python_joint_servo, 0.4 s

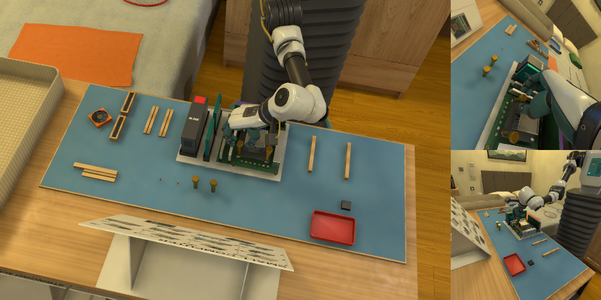R joints 43 -2 50 -35 -109 112, 529 -315 97, 0 0 -100, -46 -89 0, 25, tips 13 27 124, 25 66 125, 6 67 125, -10 40 59, -22 41 54. Torso joints 454. Base. Camera 1211 -505 1113, -54 12 -83, 15 99 5
arm.servo_j([0.748, -0.035, 0.874, -0.619, -1.899, 1.954])
arm.gripper.move(0.025)
arm.move_thumb(0.013, 0.027, 0.124)
arm.move_index(0.025, 0.066, 0.125)
arm.move_middle(0.006, 0.067, 0.125)
arm.move_ring(-0.010, 0.040, 0.059)
arm.move_little(-0.022, 0.041, 0.054)
torso.move(0.454)
base.move(0.000, 0.000, 0.000)

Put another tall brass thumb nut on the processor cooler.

arm.gripper.move(0.024)
arm.move_thumb(0.014, 0.027, 0.124)
arm.move_index(0.024, 0.066, 0.125)
arm.move_middle(0.006, 0.066, 0.125)
arm.move_ring(-0.010, 0.041, 0.065)
arm.move_little(-0.022, 0.040, 0.058)
